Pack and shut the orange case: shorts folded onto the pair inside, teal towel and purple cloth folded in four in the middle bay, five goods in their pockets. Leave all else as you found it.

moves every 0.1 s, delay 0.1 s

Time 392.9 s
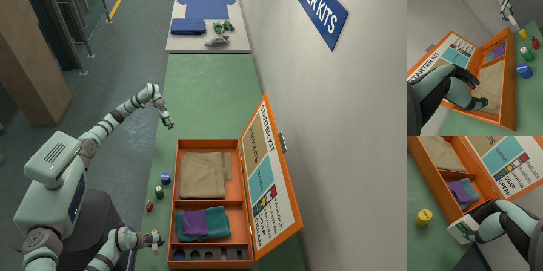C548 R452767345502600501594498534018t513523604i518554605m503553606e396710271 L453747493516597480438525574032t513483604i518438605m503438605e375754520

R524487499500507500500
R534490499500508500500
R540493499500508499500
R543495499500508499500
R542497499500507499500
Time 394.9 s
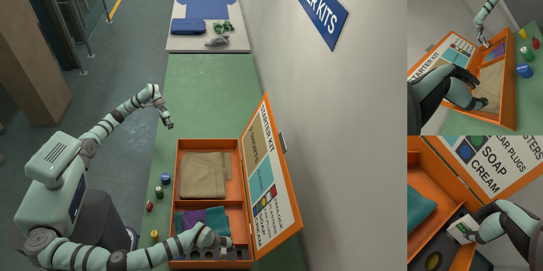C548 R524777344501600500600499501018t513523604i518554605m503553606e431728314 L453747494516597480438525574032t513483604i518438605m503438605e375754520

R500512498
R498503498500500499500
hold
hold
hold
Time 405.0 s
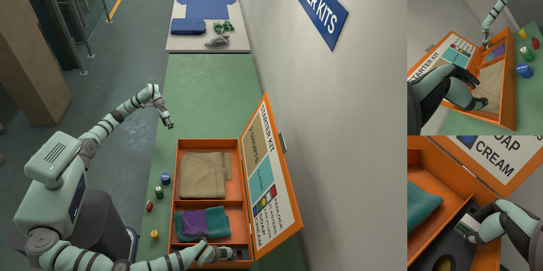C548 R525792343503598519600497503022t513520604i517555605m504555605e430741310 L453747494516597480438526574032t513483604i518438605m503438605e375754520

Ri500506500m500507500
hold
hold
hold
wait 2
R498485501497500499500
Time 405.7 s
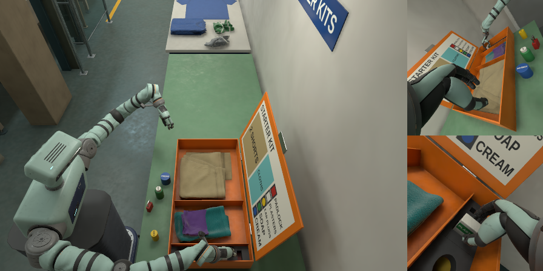C548 R525792343503598519600497503035t513515604i518563605m504564605e430741310 L453747494516597480438526574032t513483604i518438605m503438605e375754520

R496471502494500499500e501480503
R490468504493501500500e499474500
R482469506493501501500
R470473508493501502500
R460478509494502502500
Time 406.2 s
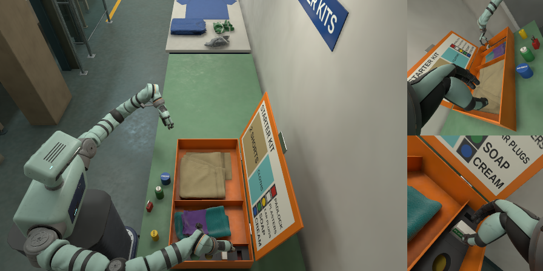C548 R522780345503600509600496502035t513515604i518563605m504564605e429730308 L453747494516597480438526574032t513483604i518438605m503438605e375754520

R457482509496501501500
R457486508497500501500
R458489509498500502500
R461492509
R464495508499500502500e491486492
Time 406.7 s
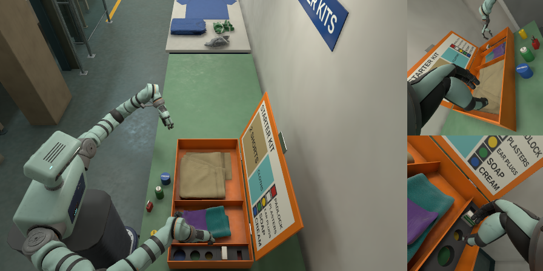C548 R499771350502600501600498500035t513515604i518563605m504564605e422717296 L453747493516597480438526574032t513483604i518438605m503438605e375754520

R468497507
R481498504
R493498501
R498499499
hold
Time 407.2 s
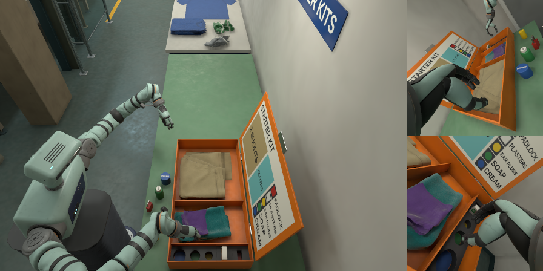C548 R487770353501600500600499500035t513515604i518563605m504564605e419712293 L453747494516597480438526574032t513483604i518438605m503438605e375754520

hold
hold
R499499500
hold
hold
hold
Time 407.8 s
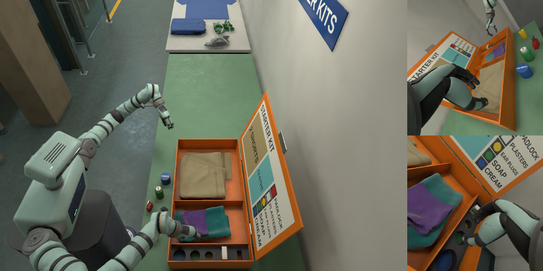C548 R487770353501600500600499500035t513515604i518563605m504564605e419712293 L453747494516597480438526574032t513483604i518438605m503438605e375754520

R486498504t500494500i500506500m499505500
R472498509t500493500i500508500m499507500
R466499510
R463499511
R461500512500499501500
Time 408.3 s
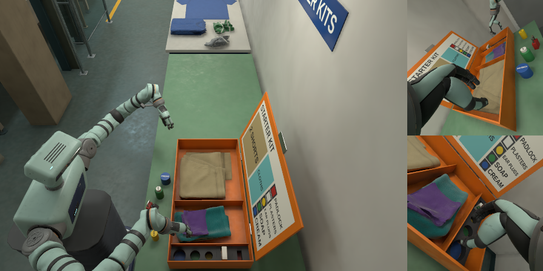C548 R475770357501600500600499500048t513509604i518570605m503570605e417710292 L453747494516597480438526574032t513483604i518438605m503438605e375754520

R462500512
R463502511
R464505510500500501500
R468513508
R472521507
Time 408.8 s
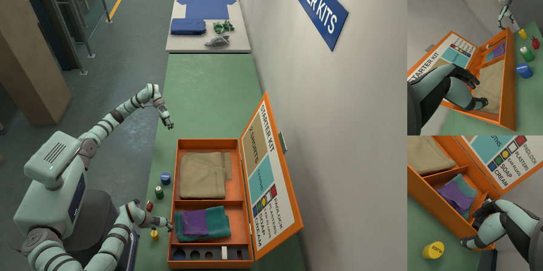C548 R457772363501600500600499501049t513508604i518571605m503570605e415706292 L453747494516597480438525574032t513483604i518438605m503438605e375754520

R476524506
R481523504
R489514501
R495503500
hold
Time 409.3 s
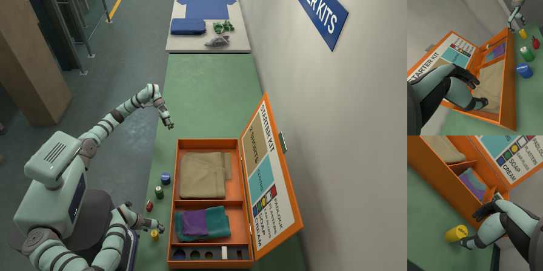C548 R446783366500600500600500501049t513508604i518571605m503570605e420710296 L453747494516597480438525574032t513483604i518438605m503438605e375754520

hold
hold
hold
R500499499
hold
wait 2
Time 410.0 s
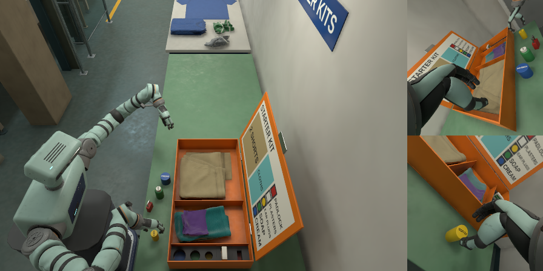C548 R446783366500600500600500501049t513508604i518571605m503570605e420710296 L453747494516597480438526574032t513483604i518438605m503438605e375754520

R499505499
R498512500e506506506
R498515500
R498515500500501500500
R498515499
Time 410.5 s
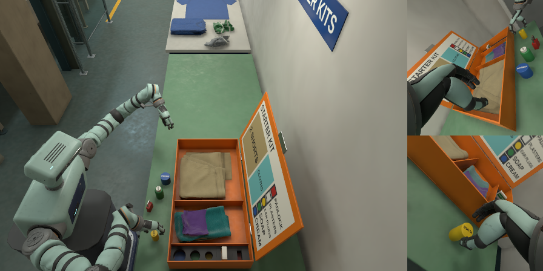C548 R446788366500600500600500501049t513508604i518571605m503571605e421712298 L453747494516597480438525574032t513483604i518438605m503438605e375754520

R498513499
R499507499
R499501499
hold
hold
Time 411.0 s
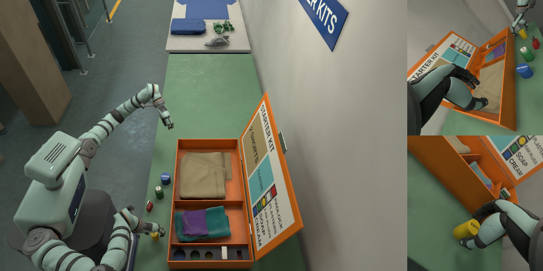C548 R445794366500600500600500500049t513508604i518571605m503571605e423716299 L453747494516597480438526574032t513483604i518438605m503438605e375754520

Rt500504500i500496500m500497500
Rt500506500i500494500m500495500
hold
Rt500505500i500495500m500495500
Rt500504500i500495500m500495500
Rt500504500m500495500
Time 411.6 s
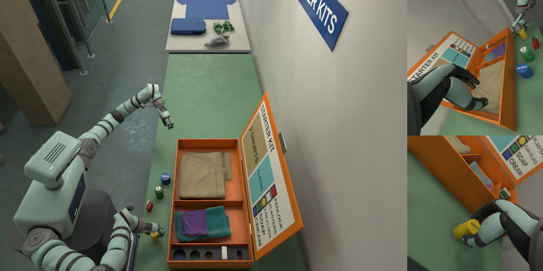C548 R445794366500600500600500500037t513514604i518564605m503565605e423716299 L453747494516597480438526574032t513483604i518438605m503438605e375754520

Ri500496500m500495500
Rt500504500i500496500m500495500
Ri500496500m500495500
Rt500504500i500496500m500495500
Rt499500500i500501500m500499500
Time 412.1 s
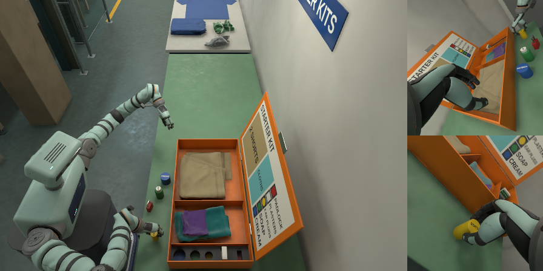C548 R445794366500600500600500500027t513518605i518558605m503558606e423716299 L453747494516597480438526574032t513483604i518438605m503438605e375754520

Rt500505499i500499500m500499499
Rt500509498i500496499m501498499
Rt501512498i500494499m501496499
Rt501510498m500496499
Rt501511498i500493499m500494499
Rm500494498
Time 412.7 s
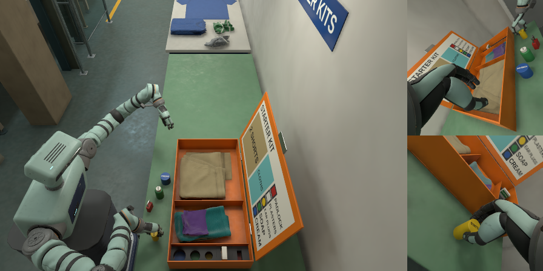C548 R445794366500600500600500500026t513520604i518558605m503558606e423716299 L453747494516597480438526574032t513483604i518438605m503438605e375754520

hold
hold
R499489500
R499479500
R499474499
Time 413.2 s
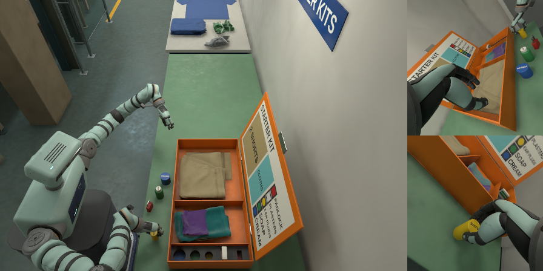C548 R445791366500600500600500500025t513519604i518557605m503558605e423715299 L453747493516597480438525574032t513483604i518438605m503438605e375754520

R499472499500499500500
R500470499
R502468498
R506465496
R510465494
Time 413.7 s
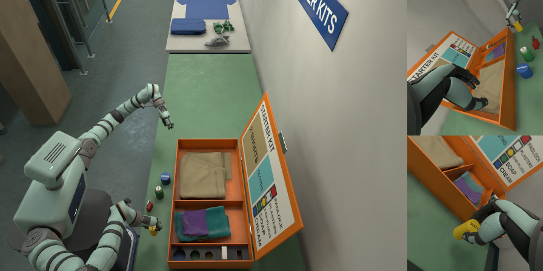C548 R446775366500600500600500501025t513519604i518557605m503557605e417705296 L453747494516597480438526574032t513483604i518438605m503438605e375754520

R514472492
R518481491
R524488489
R530491486
R535494484
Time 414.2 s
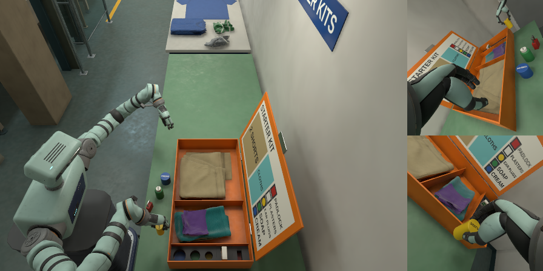C548 R457764361499600500600501501025t513519604i518557605m503557605e412702291 L453747494516597480438526574032t513483604i518438605m503438605e375754520

R537496483
R537497484
R536499485
R535502486e509509506
R535505487
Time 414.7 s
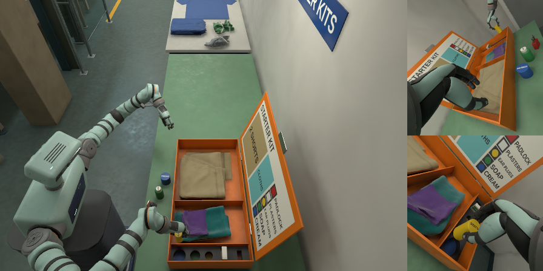C548 R478763353499600500600501501025t513519604i518557605m503557605e414707289 L453747494516597480438526574032t513483604i518438605m503438605e375754520

R534507488
R532509488
R530510490
R527511491
R525514492
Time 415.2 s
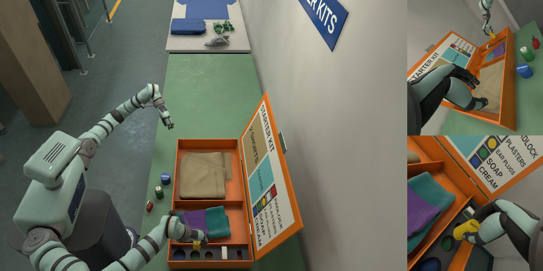C548 R497768347499600500600501501025t513519604i518557605m503557605e420714294 L453747494516597480438525574032t513483604i518438605m503438605e375754520

R523517494
R517520496
R512521497
R507522497
R502520498
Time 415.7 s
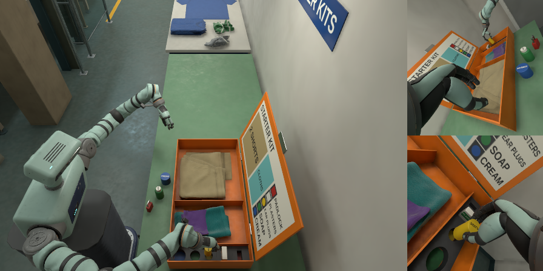C548 R507777345499600500600501501025t513519604i518557605m503557605e425722299 L453747494516597480438525574032t513483604i518438605m503438605e375754520

R499511499
hold
hold
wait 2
R499499499
R499501499
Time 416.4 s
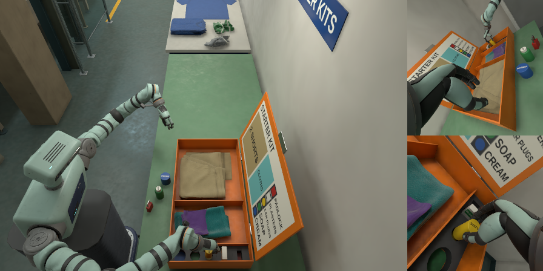C548 R508783344500600500600500501025t513519604i518557605m503557605e426726299 L453747494516597480438526574032t513483604i518438605m503438605e375754520

R499503499
R499504499
R499504499
R499504499
R499504499
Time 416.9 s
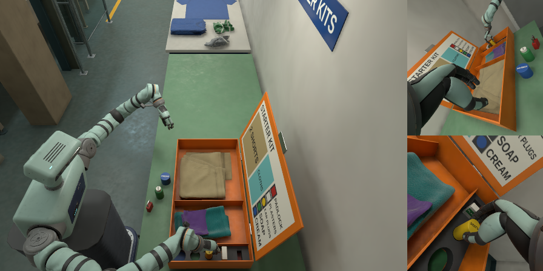C548 R508786344500600500600500501025t513519604i518557605m503557605e426727300 L453747494516597480438526574032t513483604i518438605m503438605e375754520

R499504498
R498503498e501500502
R498503499
R499504500
R499504500
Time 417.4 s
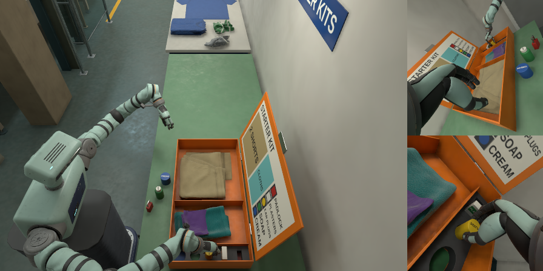C548 R508789344500600500600500501025t513519604i518557605m503557605e426728300 L453747494516597480438526574032t513483604i518438605m503438605e375754520

R499504499
R498504499
R498504499
hold
hold
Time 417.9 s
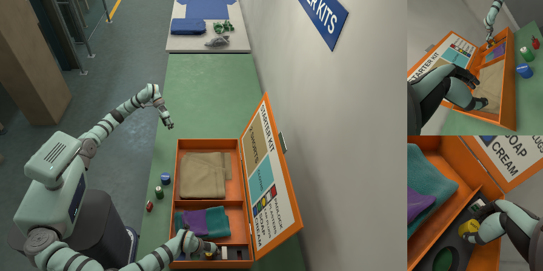C548 R508792344500600500600500501025t513519604i518557605m503557605e426729300 L453747494516597480438526574032t513483604i518438605m503438605e375754520

R499498499
hold
Rt501508498i499495498m500497499
Rt500503500i500498500m500499500
Rt500499500i500501500m500501500
Rt500499500i500502500
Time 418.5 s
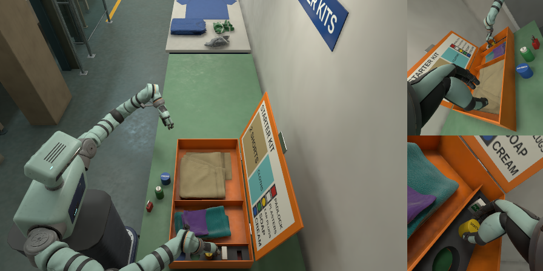C548 R508792344500600500600500501027t513518605i518558605m503558606e426729300 L453747494516597480438526574032t513483604i518438605m503438605e375754520

Rt500498500i500502500m500502500
Rt500498500i500503500m500503500
Rt500495500i500506500m500507500
Rt500494500i500508500m500508500
hold
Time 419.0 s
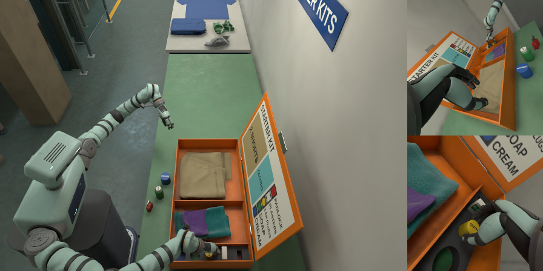C548 R508792344500600500600500501035t513515605i518563605m503563606e426729300 L453747494516597480438526574032t513483604i518438605m503438605e375754520

hold
Ri500501500
hold
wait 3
R498487499t499498500i500502500m500502500
R497475500501500499500t499492500i500508500m500508500
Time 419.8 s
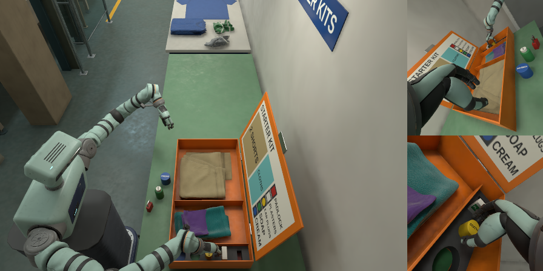C548 R508791344500600500600500501044t513511605i518568605m503568606e426729300 L453747494516597480438525574032t513483604i518438605m503438605e375754520

R495472503501498499500t500488500i500512500m500512500
R493473506500495500500t500490500
R489475513500493500500
R485477522500491500500
R481480528500489500500
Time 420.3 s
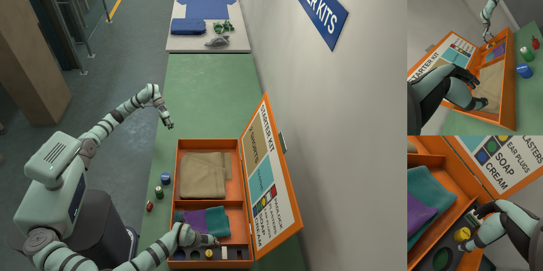C548 R505777349501600500600499509067t513499605i518579605m503580606e425723298 L453747493516597480438525574032t513483604i518438605m503438605e375754520

R479484531500489500500
R479489532500489501500e502492509
R479492532500488502500
R479494533500488502500
R480494535500488502500
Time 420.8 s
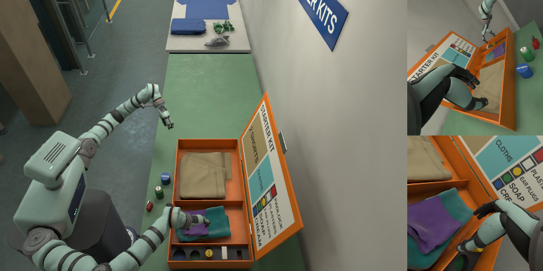C548 R493771367499600499595501531068t513499605i518580605m503580606e425718301 L453747494516597480438525574032t513483604i518438605m503438605e375754520

R479494537499487501500
R478495538499487501500
R477496539500487502500
R477496540500487502500
R477497540500487501500
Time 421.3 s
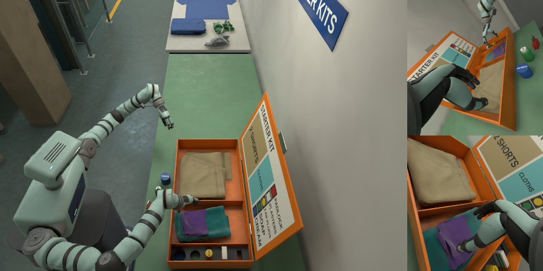C548 R482769389497600497584504553068t513499605i518580605m503580606e428717310 L453747494516597480438525574032t513483604i518438605m503438605e375754520

R477497539500487501500
R477497538500487501500
R477498538499487501500e504500529
R477499538499487502500
R476501539499487501500
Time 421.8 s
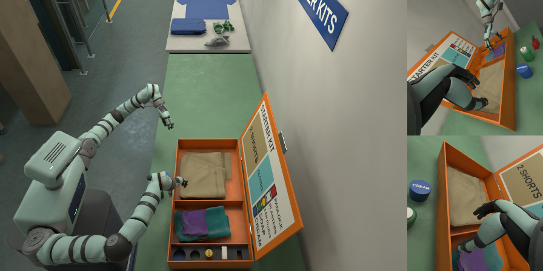C548 R469769411496600494568507573068t513499605i518580605m503580606e430717324 L453747493516597480438525574032t513483604i518438605m503438605e375754520

R475503539499488501500
R475505537499488501500
R477506534500488501500
R479507531500489501500
R482509527499489500500
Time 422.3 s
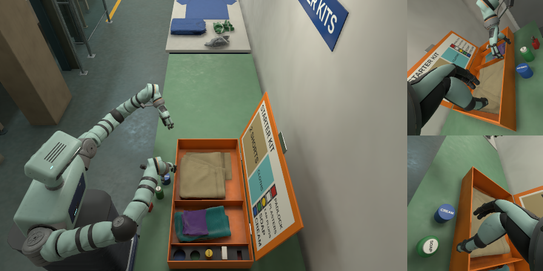C548 R456772432495599491549510587068t513499605i518580605m503580606e431720342 L453747494516597480438525574032t513483604i518438605m503438605e375754520

R485510522499490500500
R488513517500492500500
R491516513501494500500
R493521509501496500500
R495524506500498500500
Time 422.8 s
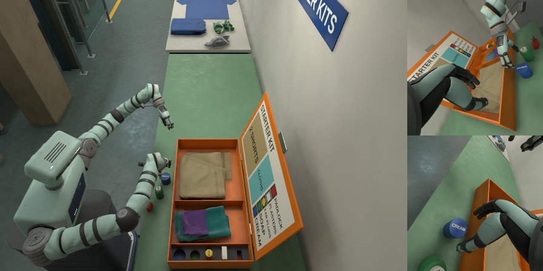C548 R450780443496599489535512593068t513499605i518580605m503580606e429727353 L453747494516597480438525574032t513483604i518438605m503438605e375754520

R497515503500499500500
hold
hold
hold
hold
R499505498
